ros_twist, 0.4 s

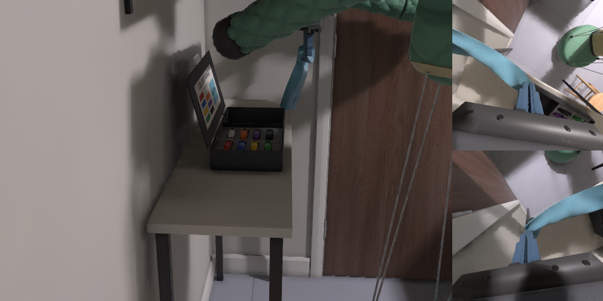R 777 -365 237, 0 0 -100, -31 95 0, 3. L 671 -219 239, 0 0 -100, -81 59 0, 2. Base. Camera -383 1341 593, 63 -69 -35, -74 -67 -2

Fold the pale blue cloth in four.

right_twist: {linear: {x: -0.048, y: -0.047, z: -0.055}, angular: {x: 0.00, y: 0.00, z: 0.00}}
right_gripper: {position: 0.000}
left_twist: {linear: {x: -0.061, y: -0.032, z: -0.057}, angular: {x: 0.00, y: 0.00, z: 0.00}}
left_gripper: {position: 0.001}
cmd_vel: {linear: {x: 0.000, y: 0.000}, angular: {z: 0.000}}
